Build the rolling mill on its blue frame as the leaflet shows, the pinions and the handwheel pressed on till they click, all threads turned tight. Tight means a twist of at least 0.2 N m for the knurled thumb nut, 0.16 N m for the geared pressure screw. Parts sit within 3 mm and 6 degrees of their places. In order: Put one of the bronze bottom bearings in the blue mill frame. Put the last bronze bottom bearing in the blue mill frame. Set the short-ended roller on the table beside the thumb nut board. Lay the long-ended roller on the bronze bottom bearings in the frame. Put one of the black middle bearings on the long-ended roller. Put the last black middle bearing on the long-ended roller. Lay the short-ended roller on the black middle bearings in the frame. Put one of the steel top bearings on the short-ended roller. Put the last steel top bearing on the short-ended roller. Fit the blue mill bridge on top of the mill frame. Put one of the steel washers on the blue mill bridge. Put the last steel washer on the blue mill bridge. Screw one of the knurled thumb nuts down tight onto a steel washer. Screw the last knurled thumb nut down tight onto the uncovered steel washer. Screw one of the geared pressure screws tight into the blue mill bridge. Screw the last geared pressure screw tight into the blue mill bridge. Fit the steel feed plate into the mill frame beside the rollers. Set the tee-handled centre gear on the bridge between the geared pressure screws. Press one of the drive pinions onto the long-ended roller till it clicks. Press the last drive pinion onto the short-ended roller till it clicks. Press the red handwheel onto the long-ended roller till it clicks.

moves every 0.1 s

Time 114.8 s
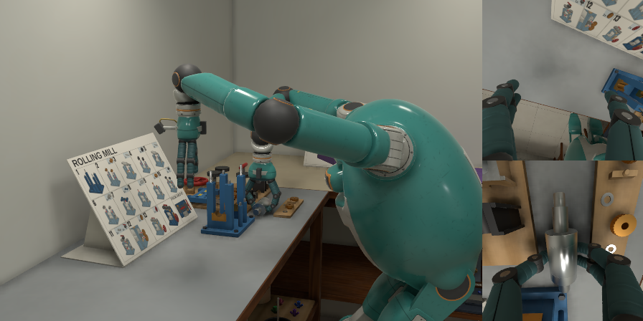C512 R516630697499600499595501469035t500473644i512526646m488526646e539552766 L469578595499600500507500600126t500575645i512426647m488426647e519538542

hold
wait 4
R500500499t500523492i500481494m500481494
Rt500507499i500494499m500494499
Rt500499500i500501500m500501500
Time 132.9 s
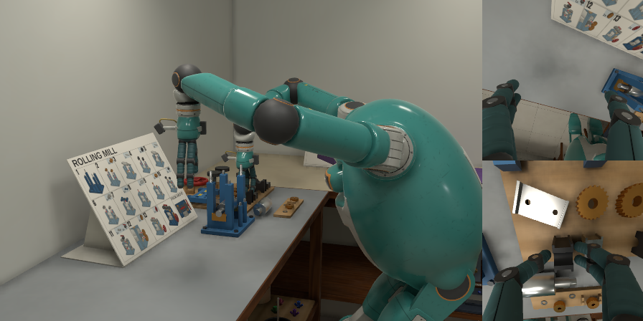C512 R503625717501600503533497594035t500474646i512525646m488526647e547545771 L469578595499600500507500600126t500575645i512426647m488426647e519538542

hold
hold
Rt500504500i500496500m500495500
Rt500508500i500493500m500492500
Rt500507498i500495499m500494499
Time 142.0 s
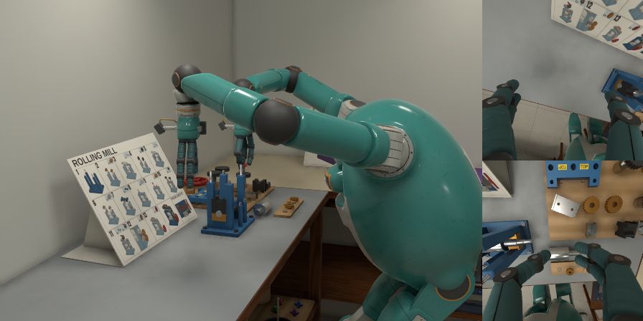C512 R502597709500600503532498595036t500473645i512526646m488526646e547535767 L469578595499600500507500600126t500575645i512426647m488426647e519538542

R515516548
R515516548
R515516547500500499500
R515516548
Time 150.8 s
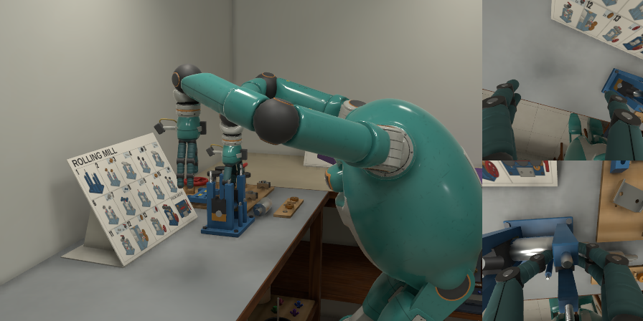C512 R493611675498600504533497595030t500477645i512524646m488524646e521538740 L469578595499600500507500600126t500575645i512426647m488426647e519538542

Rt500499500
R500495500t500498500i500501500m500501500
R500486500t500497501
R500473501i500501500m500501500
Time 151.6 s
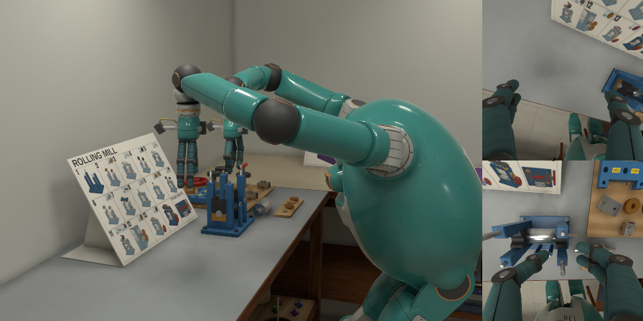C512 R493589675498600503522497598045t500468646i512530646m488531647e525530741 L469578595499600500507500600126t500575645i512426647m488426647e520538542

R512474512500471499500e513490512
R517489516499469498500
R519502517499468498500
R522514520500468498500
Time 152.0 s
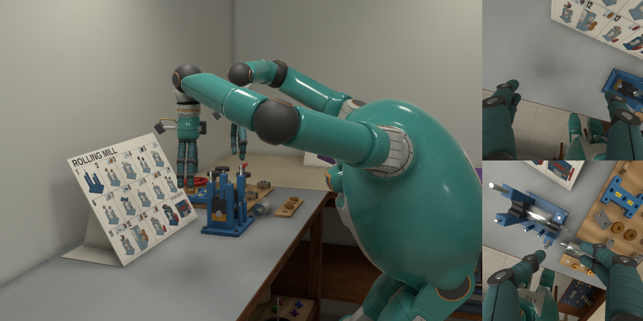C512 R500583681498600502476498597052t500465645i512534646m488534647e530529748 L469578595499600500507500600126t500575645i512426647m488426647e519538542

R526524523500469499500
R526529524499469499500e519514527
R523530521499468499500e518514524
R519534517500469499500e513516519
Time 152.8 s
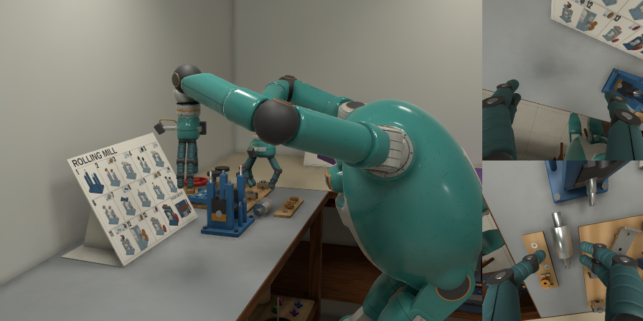C512 R516613696499600500409499541052t500465645i512534646m488534647e541544766 L469578595499600500507500600126t500575645i512426647m488426647e519538542

R501527501500489500500
R500515500500496500500
hold
R500501500
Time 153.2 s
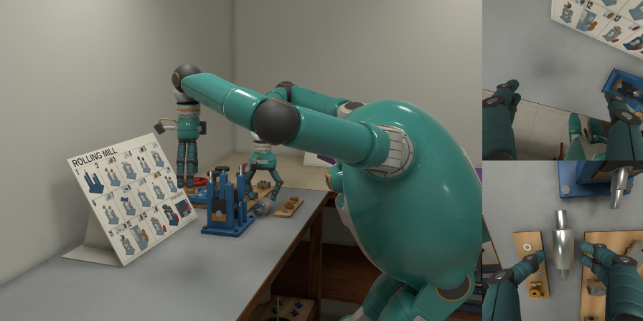C512 R517621697500600500405500532052t500465645i512534646m488534647e540548766 L469578595499600500507500600126t500575645i512426647m488426647e519538542

hold
hold
R500506501
R500513501
R500516500
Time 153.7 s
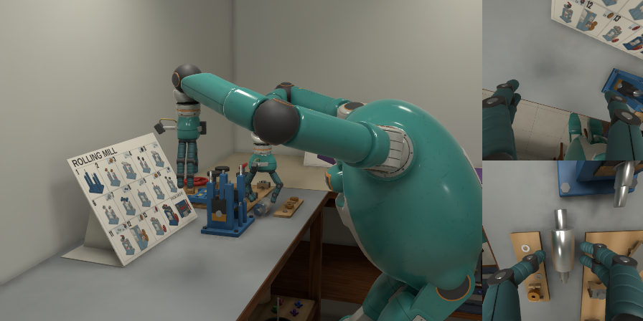C512 R517624697500600500405500532052t500465645i512534646m488534647e539549766 L469578595499600500507500600126t500575645i512426647m488426647e519538542

R500515500
R500512500
R500510500
R500506500
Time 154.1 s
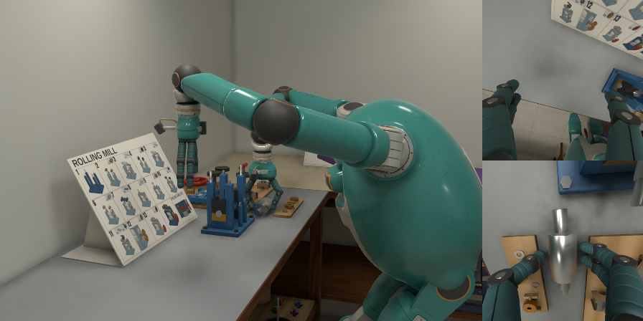C512 R517629697500600500405500532052t500465645i512534646m488534647e538552766 L469578595499600500507500600126t500575645i512426647m488426647e519538542

hold
hold
Rt500504500i500496500m500496500
Rt500512500i500488500m500488500
hold
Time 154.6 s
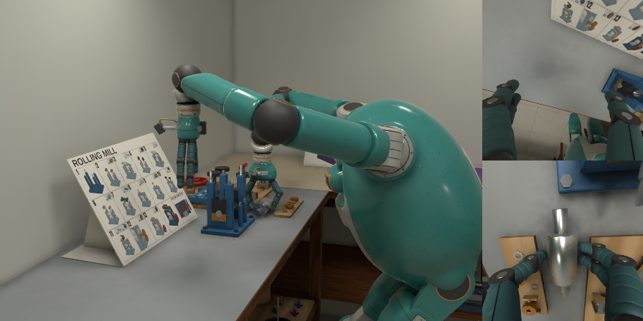C512 R517630697500600500405500532045t500469646i512531646m488531647e538553766 L469578595499600500507500600126t500575645i512426647m488426647e519538542

Rt500508498i500494499m500494499
Rt500519493i500487496m500486496
Rt500530486i500477492m500477491
Rt500532485i500475491m500475491
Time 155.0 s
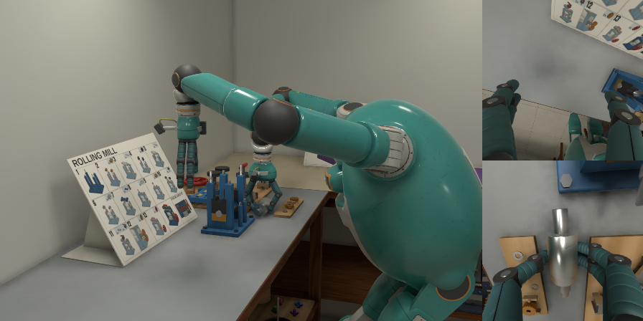C512 R517630697500600500405500532036t500474645i512527646m488527646e538553766 L469578595499600500507500600126t500575645i512426647m488426647e519538542

Rt500534484i500473490m500472490
Rt500533485
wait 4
R499498500
hold
hold
hold
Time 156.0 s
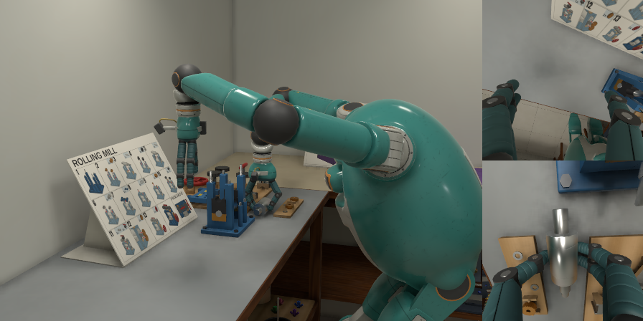C512 R517630697500600500405500532036t500474645i512527646m488527646e538553766 L469578595499600500507500600126t500575645i512426647m488426647e519538542

R500488500
R499477500e504485501
R498463498e505479500
R498452496e506477499
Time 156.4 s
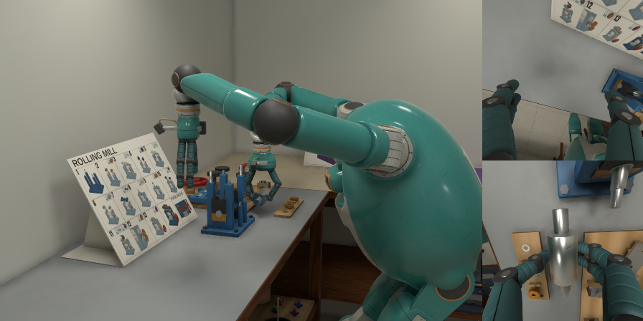C512 R516619696500600499405500532036t500474645i512527646m488527647e540548766 L469577595499600500507500600126t500575645i512426647m488426647e519538542

R496448494e503477496
R495451493e500481494
R492451491e497481491
R491453489e494482488
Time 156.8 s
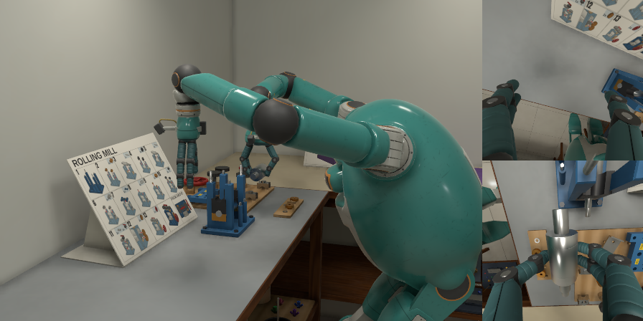C512 R514598693500600499405500532036t500474645i512527646m488527647e540539764 L469578595499600500507500600126t500575645i512426647m488426647e519538542

R489453486e491482485
R487455484e489482482
R486457482e488482480
R485458481e486484477
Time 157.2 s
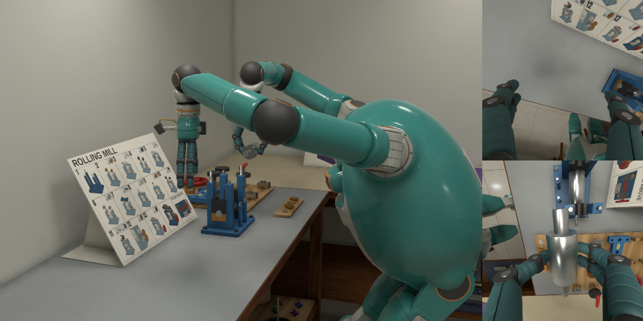C512 R508579686500600499405500532036t500474645i512527646m488527647e536532756 L469578595499600500507500600126t500575645i512426647m488426647e519538542

R484458480e487482475
R483458479e487483473
R482459478e488483471
R482461477e489483469
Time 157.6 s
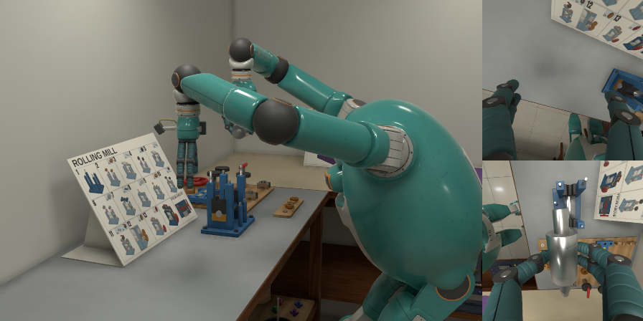C512 R500562677500600499405500532036t500474645i512527646m488527647e530525744 L469578595499600500507500600126t500575645i512426647m488426647e519538542

R480466474500500501500e490483466
R478474472e493481465
R480498474e493490472
R483522479e491504484
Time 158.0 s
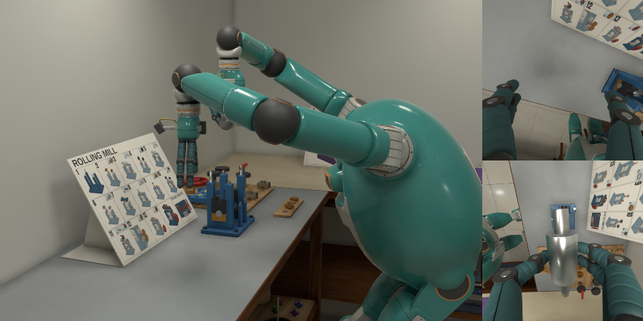C512 R491557665500600499405500532036t500474645i512527646m488527647e526518730 L469578595499600500507500600126t500575645i512426647m488426647e520538542

R489539488e489516496
R495542495499500501500e491518504
R499545499e493519508
R501545500e494520509
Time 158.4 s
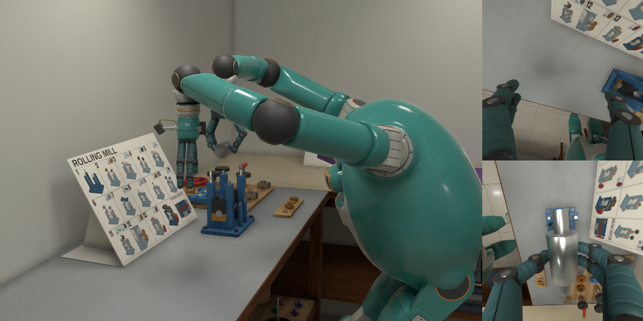C512 R489578663499600499405500532036t500474645i512527646m488527647e521526730 L469578595499600500507500600126t500575645i512426647m488426647e519538542

R501542500
R501537500
R501531500
R501524500
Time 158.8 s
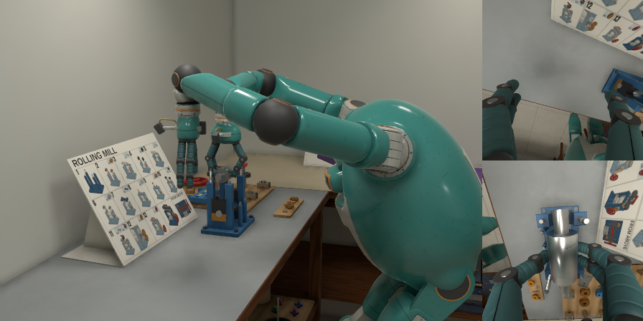C512 R489594663499600499405500532036t500474645i512527646m488527647e519535732 L469578595499600500507500600126t500575645i512426647m488426647e519538542

R500518500
R500514500
R501507500
hold
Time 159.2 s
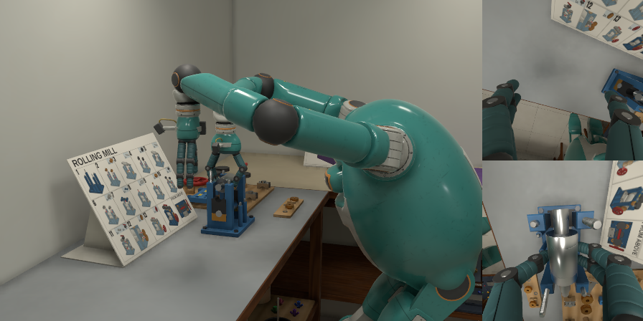C512 R489600663499600499405500532036t500474645i512527646m488527647e518538732 L469578595499600500507500600126t500575645i512426647m488426647e519538542

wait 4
R501497500
hold
hold
hold
R500498500
R500500500501500500500
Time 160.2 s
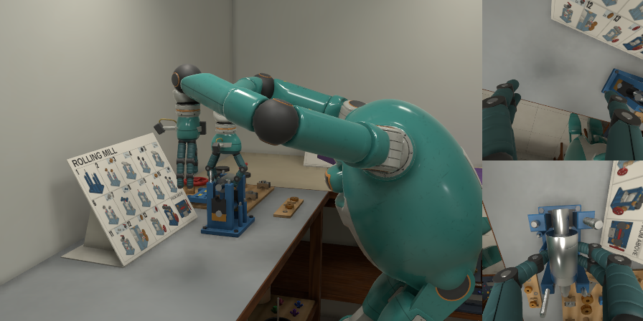C512 R489601663499600499405500532036t500474645i512527646m488527647e518538732 L469578595499600500507500600126t500575645i512426647m488426647e519538542

R500502500
R500503500501500499500
R501503500
R501502500501500500500
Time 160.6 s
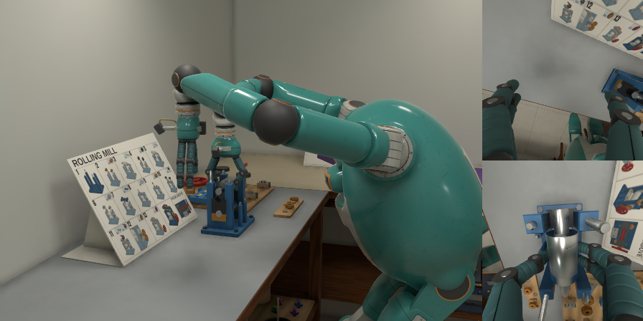C512 R489603663500600500405500532036t500474645i512527646m488527647e517540731 L469578595499600500507500600126t500575645i512426647m488426647e519538542

R500502499t500532486i500472490m500472489
R500502499
R500502500
R501502500
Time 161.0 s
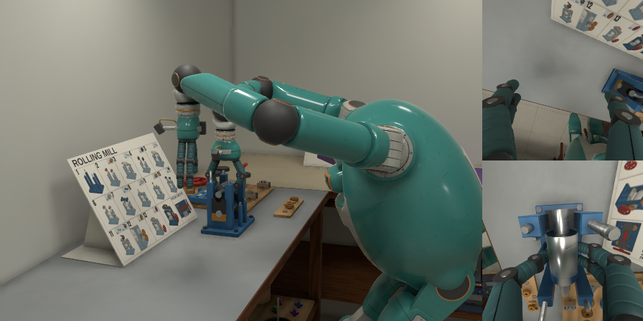C512 R489605662500600500405500532036t500474645i512526646m488527647e516541731 L469578595499600500507500600126t500575645i512426647m488426647e519538542

R501502500
R500503500
R500503500
R500502500
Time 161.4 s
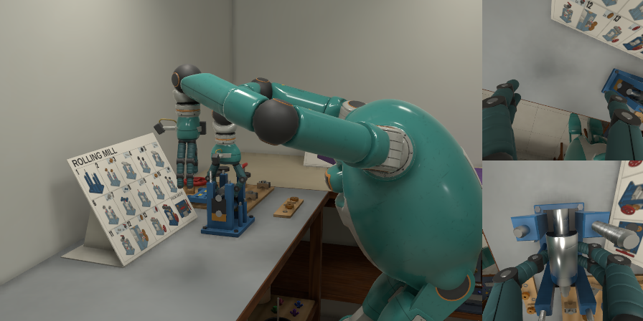C512 R489608663500600501405500532036t500474645i512526646m488527647e516542731 L469578595499600500507500600126t500575645i512426647m488426647e519538542

R501500500
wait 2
R500501500t500525491i500479493m500478493
Rt500509498i500492498m500492498
Rt500499500i500501500m500501500
Rt500498500i500502500m500502500
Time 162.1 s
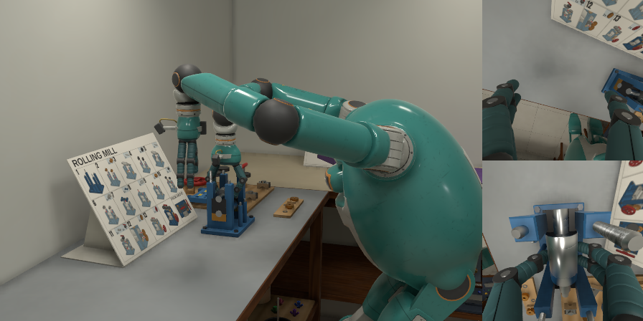C512 R489609663500600500405500532038t500473645i512527646m488527647e516542731 L469578595499600500507500600126t500575645i512426647m488426647e519538542

Rt500497500i500503500m500503500
Rt500497500i500504500m500504500
Rt500495500i500504500m500504500
hold
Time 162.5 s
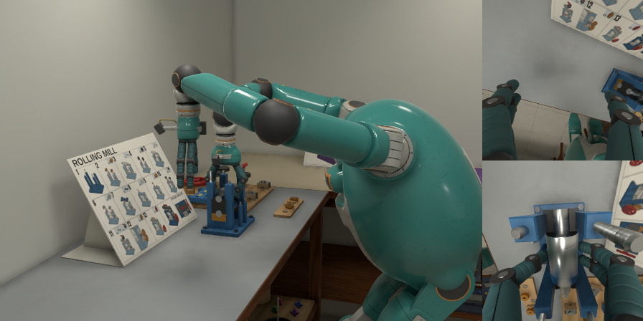C512 R489609662500600501405500532045t500469645i512531646m488531647e516542731 L469578595499600500507500600126t500575645i512426647m488426647e519538542

hold
hold
R500490500
R500478500500501500500t500503500i500496500m500496500
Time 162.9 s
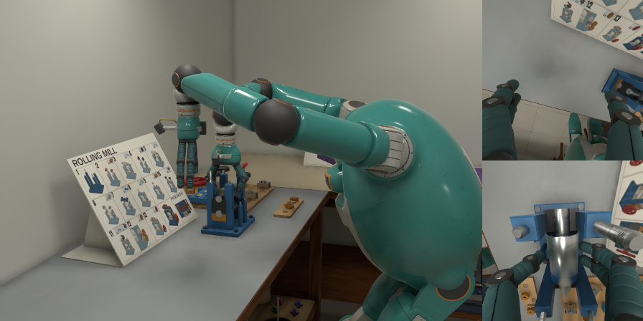C512 R489607662500600501405500532050t500466645i512533646m488533647e516542731 L469578595499600500507500600126t500575645i512426647m488426647e519538542

R500465502500506500500t500504500i500495500m500495500
R502456505501512500500m500495500
R505454514501517500500t500500501i500499500m500499500e513474509
R508459524500519500500t500507499i500495499m500495499e518477519
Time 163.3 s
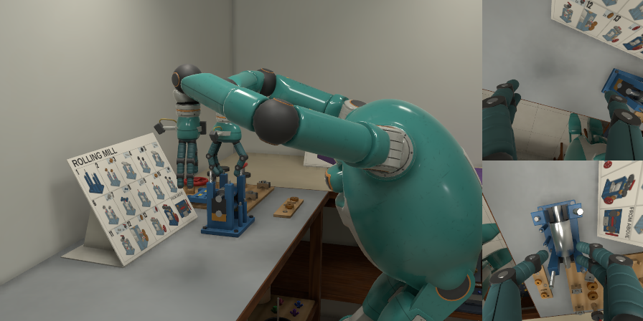C512 R490590665500600501412499547042t500469645i512528646m488528647e520533733 L469578595499600500507500600126t500575645i512426647m488426647e520538542

R510473533500522500500t500502500i500499500m500499500e520484526
R512490539501525500500t500506499i500495499m500495499
R513503543501525500500t500499501i500501501m500501501
R515514546501523500500
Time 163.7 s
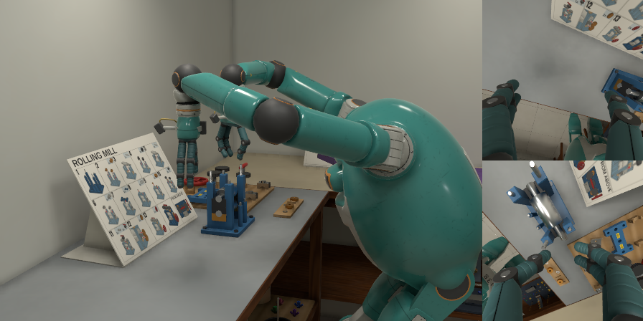C512 R495584682500600501434499575035t500474645i512525646m488525646e529529747 L469578595499600500507500600126t500575645i512426647m488426647e520538542

R515518548501520500500
R515519547501518500500t500499500m500501500e532506535
R514519546501517500500
R515520546501517500500
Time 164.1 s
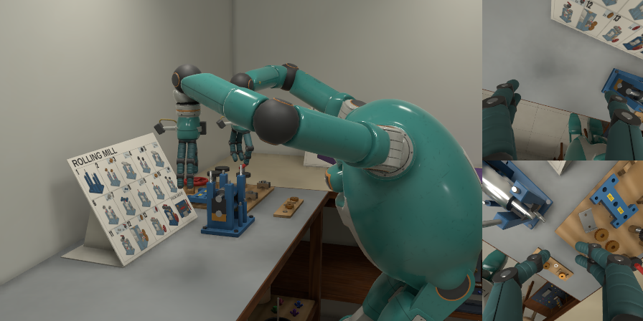C512 R501592703500600502458498591038t500472646i512527647m488527647e543533763 L469578595499600500507500600126t500575645i512426647m488426647e519538542

R515521547500517500500
R515520547500517500500
R515519546501516500500
R514520546501516501500
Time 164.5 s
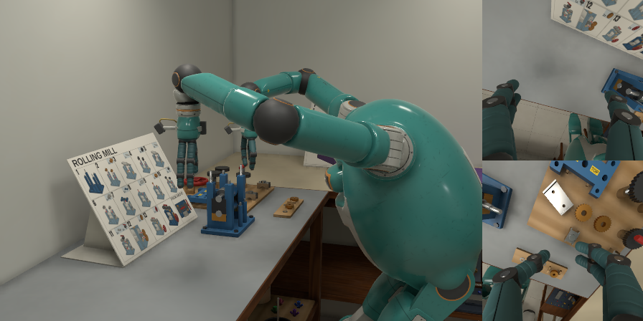C512 R508601724500600502483498599039t500472646i512527647m488527647e560538775 L469578595499600500507500600126t500575645i512426647m488426647e519538542

R514520546501517501500
R515520546500517500500
R515520546500517500500
R515520546501517500500
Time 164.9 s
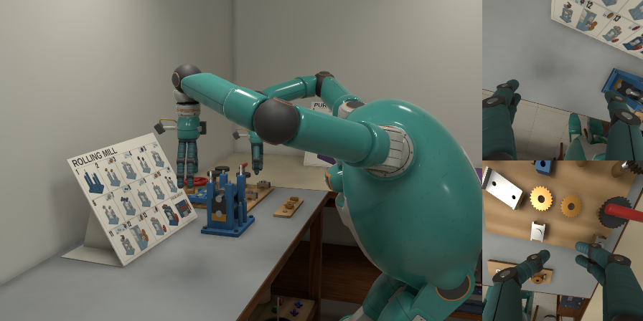C512 R514610744500600502509498600039t500472646i512527647m488527647e577541781 L469578595499600500507500600126t500575645i512426647m488426647e519538542

R513518544501516501500
R512516540501514501500
R510513529501510500500
R506508518500507500500
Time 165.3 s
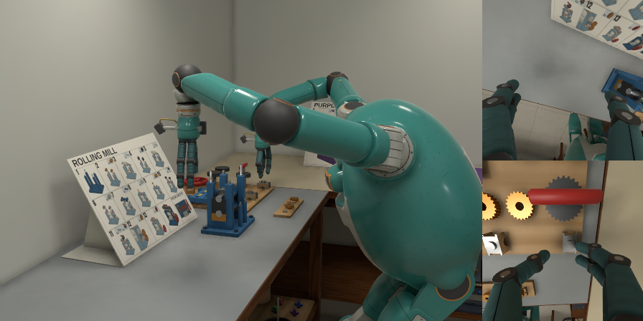C512 R519617761500600503530497595039t500472645i512527647m488527647e588541782 L469578595499600500507500600126t500575645i512426647m488426647e519538542

R502504509
hold
R500500500
hold
R500501500
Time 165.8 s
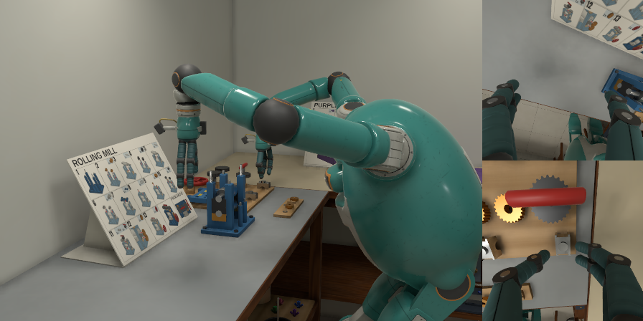C512 R520618764500600503533497595039t500472645i512527647m488527647e589541782 L469578595499600500507500600126t500575645i512426647m488426647e519538542

R500506500
R500512500501500500500
R500515500
R500515500
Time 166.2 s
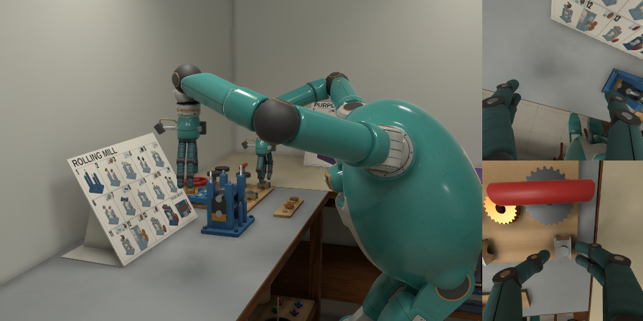C512 R520623764500600504532496595039t500472645i512527647m488527647e587541782 L469578595499600500507500600126t500575645i512426647m488426647e519538542

R500513501
R500510501
R500505500
hold
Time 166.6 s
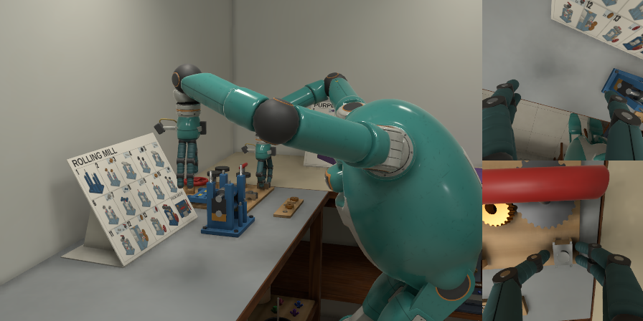C512 R520627764500600504533496595039t500472645i512527647m488527647e586542782 L469578595499600500507500600126t500575645i512426647m488426647e519538542

hold
Rt500504500i500495500m500495500
Rt500512500i500488500m500488500
Rt500506499i500495499m500495499
Rt500502500i500497500m500497500
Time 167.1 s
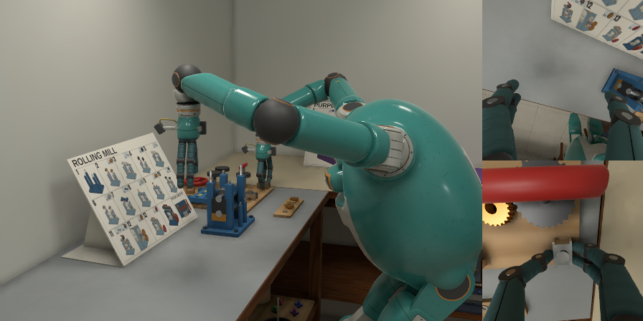C512 R520627764500600504533496594027t500478645i512521647m488521647e586542782 L469578595499600500507500600126t500575645i512426647m488426647e519538542

Rt500505498i500495498m500495498
Rt500516494i500487496m500487496
Rt500525489i500480492m500480492
Rt500526488i500479492m500479492
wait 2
R500490500
R500478499
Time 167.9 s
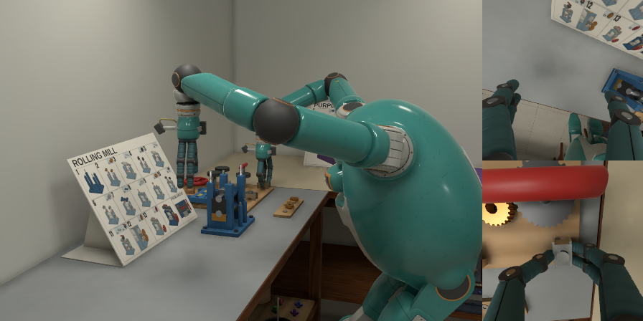C512 R520625764500600504532497595022t500480645i512519646m488519646e586542782 L469578595499600500507500600126t500575645i512426647m488426647e519538542

R498465494
R495457487
R492458476
R489464467
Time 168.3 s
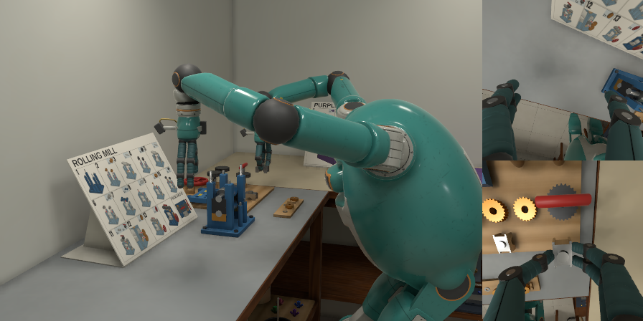C512 R518609758500600504533497594022t500480645i512519646m488519646e587540782 L470578595499600500507500600126t500575645i512426647m488426647e519538542

R487472459
R485479454
R484483452
R484484451e458495489
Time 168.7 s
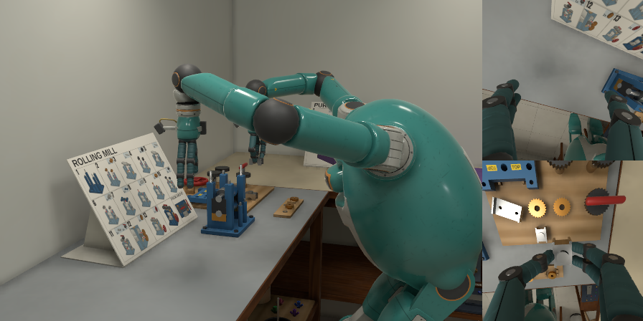C512 R512598738500600504533497594022t500480645i512519646m488519646e572540780 L469578595499600500507500600126t500575645i512426647m488426647e519538542

R485485452
R485484452
R484485452
R484485451
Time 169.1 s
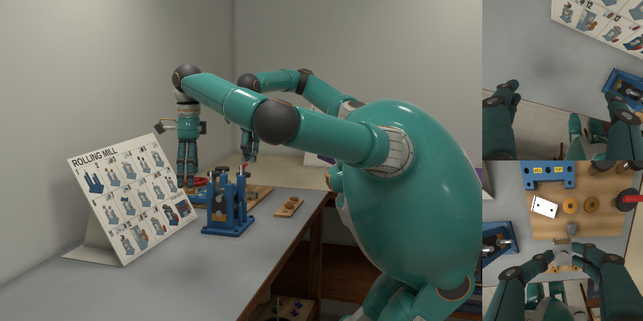C512 R505592717500600503533497594022t500480645i512519646m488519646e553537772 L469578595499600500507500600126t500575645i512426647m488426647e519538542

R484485451
R485485452e462489467
R485485452
R484484451
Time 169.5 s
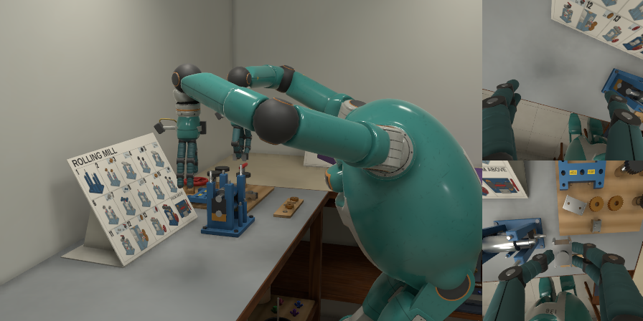C512 R499585695500600503533497594022t500480645i512519646m488519646e536533757 L469578595499600500507500600126t500575645i512426647m488426647e519538542

R484485452500499500500
R484485452
R485485451e477490456
R485485451e481489454
